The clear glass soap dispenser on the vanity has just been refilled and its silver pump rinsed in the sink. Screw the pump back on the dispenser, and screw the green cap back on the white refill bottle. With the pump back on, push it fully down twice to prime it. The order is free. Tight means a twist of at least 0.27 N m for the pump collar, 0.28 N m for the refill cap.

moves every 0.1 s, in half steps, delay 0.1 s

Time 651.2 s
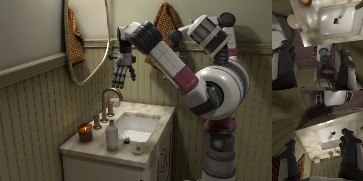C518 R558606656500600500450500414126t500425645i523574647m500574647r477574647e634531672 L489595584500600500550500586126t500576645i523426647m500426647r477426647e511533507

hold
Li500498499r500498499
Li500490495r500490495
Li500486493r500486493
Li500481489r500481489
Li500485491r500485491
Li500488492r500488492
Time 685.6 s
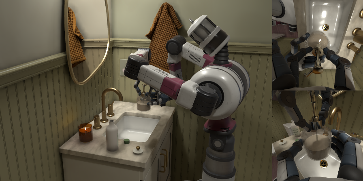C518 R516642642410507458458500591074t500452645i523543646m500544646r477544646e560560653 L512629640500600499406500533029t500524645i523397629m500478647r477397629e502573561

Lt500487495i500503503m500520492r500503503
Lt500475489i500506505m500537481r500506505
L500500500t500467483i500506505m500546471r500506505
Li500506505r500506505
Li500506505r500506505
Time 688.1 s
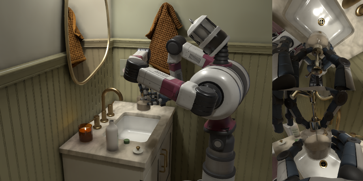C518 R516642642409507459459499591074t500452645i523543646m500544646r477544646e560560653 L512630640501600499462501592023t500521644i523421645m500480646r477421645e501576562

hold
hold
hold
R500498500498496500500 Lt500483494m500526489
Lt500501500m500501500
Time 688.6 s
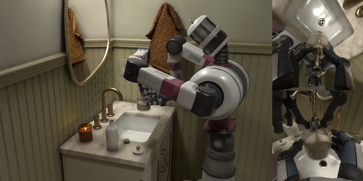C518 R516642642409507460459499591074t500452645i523543646m500544646r477544646e560560653 L512630640500600499460501591024t500521644i523421645m500480646r477421645e501576562

Lt500501500m500499500
Lt500502500m500498500
Lt500503500m500497500
Lt500503500m500497500
Lt500503500
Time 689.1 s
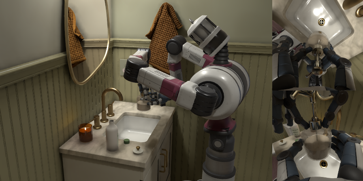C518 R516642642409507458458500591074t500452645i523543646m500544646r477544646e560560653 L512630640500600499460501592032t500526645i523421645m500476647r477421645e501576562

Li500492496m500498500r500492496
Li500486492m500498500r500486492
Lt500501500i500482489r500482489
R502498498500502500500 L500492500t500505500i500487491m500495500r500487491
L500480500i500490492r500490492
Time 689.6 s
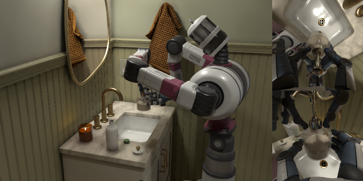C518 R516642642409507459459500591074t500452645i523543646m500544646r477544646e560560653 L512629640500600499460501592038t500529645i523403634m500473647r477403634e501576562

L502458498i500496496r500496496
L502434498i500495495r500495495
R498500502 L498422502502498500500e514466501
R498500504500502502500 L494422508504494500500e516470505
R495502512500506500500 L487442519508486500500i500495495r500495495e514478505
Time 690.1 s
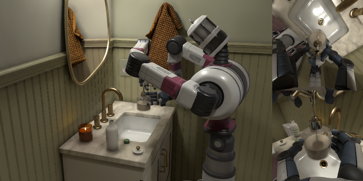C518 R516642642409507459459500591074t500452645i523543646m500544646r477544646e560560653 L512615640501600500459500591045t500532645i523403634m500469647r477403634e503570562

R487504523500514500500 L480468533514476501500e510490505
R478510535500524500500 L472496546520468501500
R468514548500532500500 L465512554524462499500
R463516556500536500500 L461522556526460497500
R461518558500538500500 L461524556528458497500
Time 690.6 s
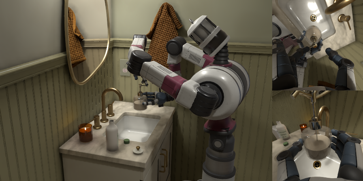C518 R510645651403507477477500597074t500452645i523543646m500544646r477544646e560562655 L505611651499599516437487577045t500532645i523402633m500469647r477402633e505568564

R461520558500540500500 L463524556530458494500
R461522556500542500500e492522504 L465522554530460494500e490526505
R463522554500542500500e490522499 L463522552528460493500e492530502
R463524552500540500500 L463524552528460491500e494530502
R465524552500540500500 L465524552529462488500e492532504
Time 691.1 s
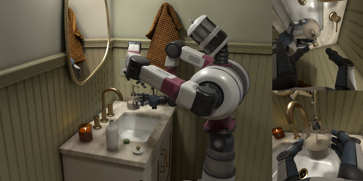C518 R500651667401507513514500599074t500452645i523543646m500544646r477544646e560567658 L495616666495592538413477543045t500532645i523402633m500469647r477402633e504574565

R467524550500540500500 L465524552529462488500
R467522550500540500500 L465522552529462486500
R470524548500540500500 L465520552529462484500
R472524548500540500500 L467522550531464484500
R472526548500542500500 L467522550531466484500
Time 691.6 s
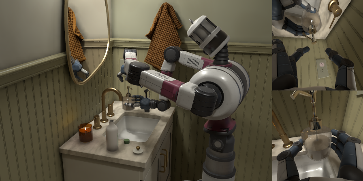C518 R492658681412507548548500588074t500452645i523543646m500544646r477544646e557575658 L485622680489581558402483505045t500532645i523402633m500469647r477402633e504581568

R474524543500538500500 L468522546529468484500
R480524537500532500500 L472522542525470485500
R487522527500524500500 L480524533521476487500
R493520514 L487526525516484491500
R496516504500504500500 L491524513510490495500e502526504
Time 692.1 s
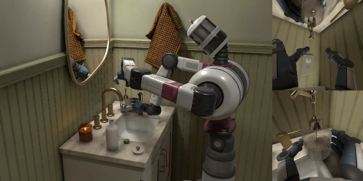C518 R487665691430508571571500571074t500452645i523543646m500544646r477544646e554585657 L478628691483569571403498478045t500532645i523402633m500469647r477402633e506589572

R498510502502502500500 L498518504
R500504500 L500512500
hold
hold
hold
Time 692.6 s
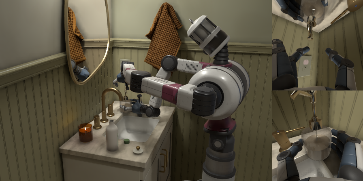C518 R487667692430507571572500570074t500452645i523543646m500544646r477544646e553588657 L477631692481567572403500475045t500532645i523402633m500469647r477402633e507593572

L492518498
L486536499
L490538499
L496530500
L500528498
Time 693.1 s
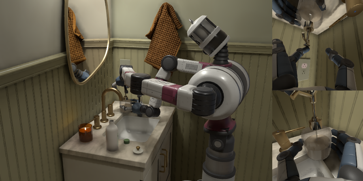C518 R487667692430507571571500570074t500452645i523543646m500544646r477544646e553588657 L475637692481567572403500475045t500532645i523402633m500469647r477402633e507596573

L500530498
L498530498
L498528498
L498524500
L498524500
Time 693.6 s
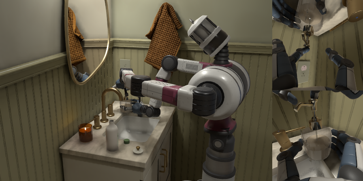C518 R487667691430507571571500570074t500452645i523543646m500544646r477544646e553588657 L476641692482566573403502475045t500532645i523402633m500469646r477402633e507598573

hold
Lm500499502
hold
hold
hold
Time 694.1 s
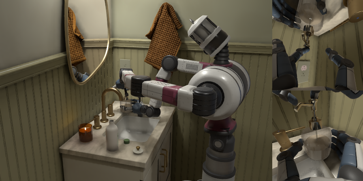C518 R487667691430507571571500570074t500452645i523543646m500544646r477544646e553588657 L476641692482566573403502475045t500532645i523402633m500469645r477402633e507598573

Lm500499502
Lm500499503
hold
hold
hold
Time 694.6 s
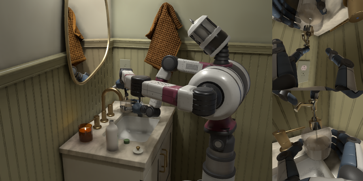C518 R487667691430507571571500570074t500452645i523543646m500544646r477544646e553588657 L476641692482566573403502475045t500532645i523402633m500469646r477402633e507598573

hold
hold
L498514500
L498504500
L498490500
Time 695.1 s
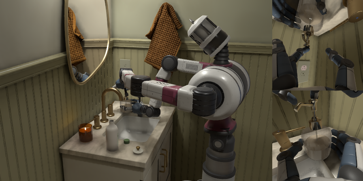C518 R487667692430507571571500570074t500452645i523543646m500544646r477544646e553588657 L476640692482566573403502475045t500532645i523402633m500469647r477402633e507598573

L500482500
L500482500m500498501e502494502
L500484500e502496500
L500490500m500499500
L500496500m500500499
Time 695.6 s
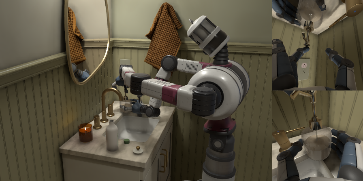C518 R486667692430507571572500570074t500452645i523543646m500544646r477544646e553588657 L475636692482567572403501475046t500532645i523402633m500468648r477402633e507596573

L500512500
L500524500m500501499
L500530498
L500534498
L498532498
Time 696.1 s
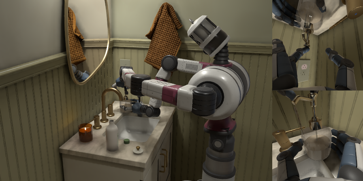C518 R487667692430507571571500570074t500452645i523543646m500544646r477544646e553588657 L476639692482566573403501475046t500532645i523402633m500469647r477402633e507597573

L498530498m500501500
L498528498
L498526498
hold
hold
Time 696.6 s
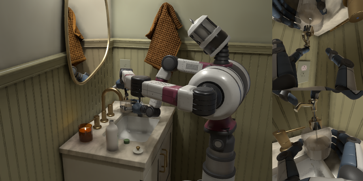C518 R487667691430507571571500570074t500452645i523543646m500544646r477544646e553588657 L476641692482566573403502475045t500532645i523402633m500469645r477402633e507598573

Lm500500502
hold
hold
hold
Lm500500502
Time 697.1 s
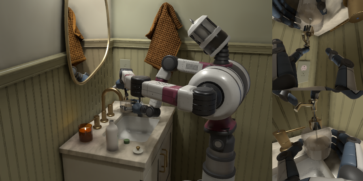C518 R487667691430507571571500570074t500452645i523543646m500544646r477544646e553588657 L476641692482566573403502475045t500532645i523402633m500469646r477402633e507599573

hold
hold
Lm500501502
Lm500501503
hold
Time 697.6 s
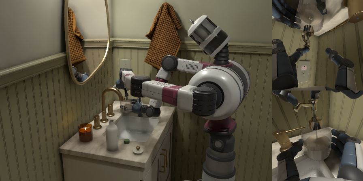C518 R487667691430507571571500570074t500452645i523543646m500544646r477544646e553588657 L476641692483566573403502475045t500532645i523402633m500469646r477402633e507599572

hold
L496526500m500500502
hold
hold
hold
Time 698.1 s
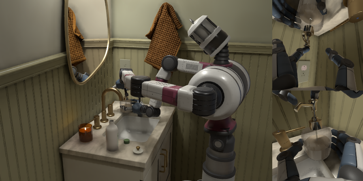C518 R487667691430507571571500570074t500452645i523543646m500544646r477544646e553588657 L476641692483565574403503475045t500532645i523402633m500469647r477402633e506599572

hold
Lm500500501
hold
hold
hold
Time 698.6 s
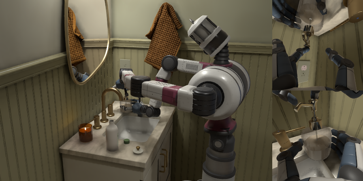C518 R487667691430507571571500570074t500452645i523543646m500544646r477544646e553588657 L476641692483565574403503475045t500532645i523402633m500469647r477402633e506599572

hold
hold
hold
hold
hold
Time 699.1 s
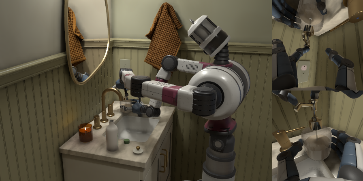C518 R487667691430507571571500570074t500452645i523543646m500544646r477544646e553588657 L476641692483566574403503475045t500532645i523402633m500469647r477402633e506599572

hold
hold
L496514500m500500501
R498500502 L496502500
R498500502500500498500e515506527 L498500500
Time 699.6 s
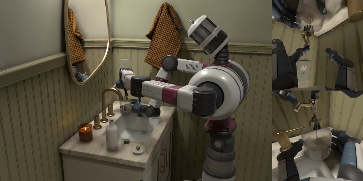C518 R487667692430507571571500570074t500452645i523543646m500544646r477544646e553588657 L476640692483566573403502475046t500532645i523402633m500469647r477402633e507598573

Re533518558
Re542530570
Re546538568
Re547544564
Re549548558
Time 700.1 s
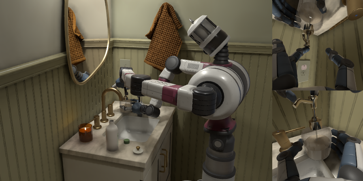C518 R486667692431508572572499570074t500452645i523543646m500544646r477544646e561593670 L475639692482566573403501475045t500532645i523402633m500469647r477402633e507597573

Re549552550 Lt500499500m500501500
Re536538534 L498488498
R500496500 L502458494496500500500
R500492500500500500500 L511444481492492496500m500502500e491462488
R504486498500504500500 L524448467487484489500e487452481
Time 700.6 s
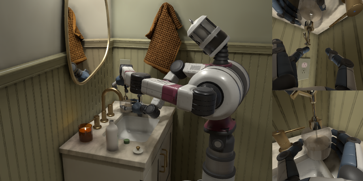C518 R486666692431508572572499570074t500452645i523543646m500544646r477544646e571602680 L476632690481568571404502473044t500532645i523402633m500470647r477402633e506592572

R514482497500510500500 L543472446481474481500m500501500e483448475
R518482501500514500500 L554498429475464473500e482452471
R513484517500514502500 L560516415472456469500e482458469
R504490534500514502500 L561524409472450469500e486462471
R485494553500512500500 L559526405476446469500e484470469
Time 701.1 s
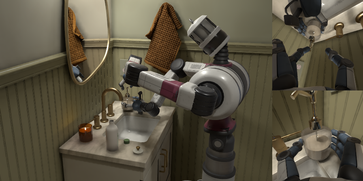C518 R490662694438507578578500562074t500452645i523543646m500544646r477544646e571601680 L488631674479583551417512445043t500532645i523402633m500470647r477402633e502582565

R465498564500508500500 L555530401480442471500e482476467
R450500569500504500500 L547530401485442473500e480482465
R443502567500502500500 L530522430489458481500e487490475
R458502548 L512512469493480490500e496498492
R481500521500500500500 L504504494
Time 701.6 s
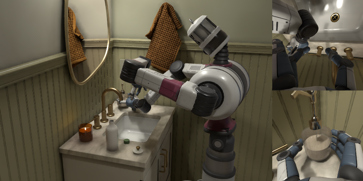C518 R479662711443507582582500557074t500452645i523543646m500544646r477544646e569604679 L499637652479593531452518414043t500532645i523402633m500470647r477402633e497576556

hold
hold
R500500498
hold
hold
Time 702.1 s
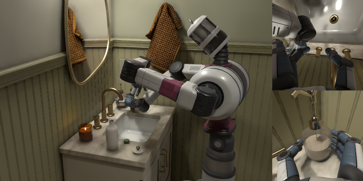C518 R478663713443508582582500557074t500452645i523543646m500544646r477544646e569605678 L500637652480593529453517414043t500531645i523402633m500470647r477402633e497576557

hold
hold
L501498488
L503498472500498498500
L503502450500490494500
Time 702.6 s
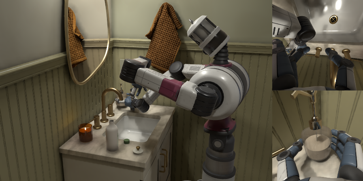C518 R478663713443508582582500557074t500452645i523543646m500544646r477544646e569605678 L500637650480593529453517413043t500531645i523402633m500470647r477402633e497576556

R498498500 L506510430499480486500e471502443
R494500506 L510520415499466478500e466510432
R489502513 L507526407499454472500e468512430
R481504521 L501530406499442472500e472510427
R475506527500498502500 L495532406497434472500e474516425
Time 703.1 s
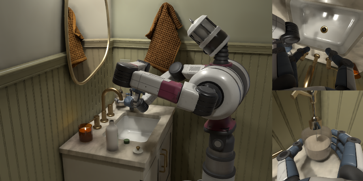C518 R475663715443508582582500557074t500452645i523543646m500544646r477544646e568606676 L502642628489596524489523403043t500532645i523402633m500470647r477402633e488577537

R477508527 L487532409497428474500e478518427
R481512523 L479532409497424476500
R487510515 L473534411495420478500
R494510506 L469536411493418478500e490516428
R498508502 L467540410489416483500e493520434
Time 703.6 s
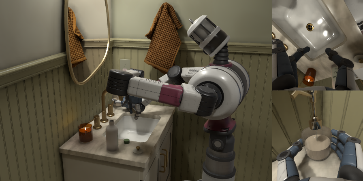C518 R471666720442507581581500558074t500452645i523543646m500544646r477544646e566611674 L497650606495598517551517416043t500532645i523402633m500470647r477402633e485579521

R500506500 L467542410487416485500e497516442
L472542417485420489500e499512452
L474540427485430491500e500514462
L483532447488448493500e501510474
L488520465490466497500e499508486
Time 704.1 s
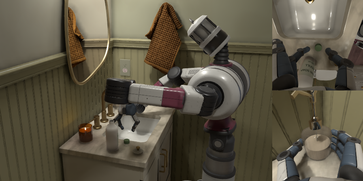C518 R471667721442507581581500558074t500452645i523543646m500544646r477544646e566612673 L489661584499600504595502468043t500531645i523402633m500470647r477402633e484584506

R500500500500498500500 L495508484e500502496
L500504494498496500500
R500500500500500500500
L500500500
hold
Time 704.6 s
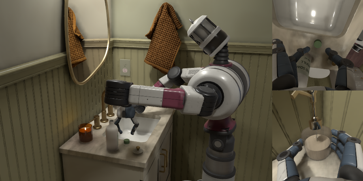C518 R471667721442507581581500558074t500452645i523543646m500544646r477544646e566612673 L488663581500600500598500479043t500531645i523402633m500470647r477402633e484585504

hold
hold
R500498500
hold
hold
